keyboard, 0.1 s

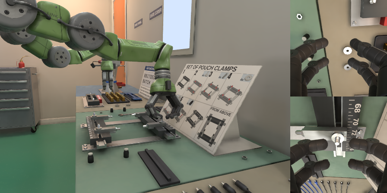R 71 206 675, 4 95 -31, 94 7 33, 29, tips 18 -22 130, 18 23 131, -18 22 131, -18 -22 131. L -217 145 1116, 0 100 -1, -25 1 97, 33, tips 18 25 147, 18 -24 147, -18 -24 146, -18 25 147. Base. Camera 273, 0 18 98, 100 -1 0

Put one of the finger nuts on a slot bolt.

R> a9 r15 s3 x1
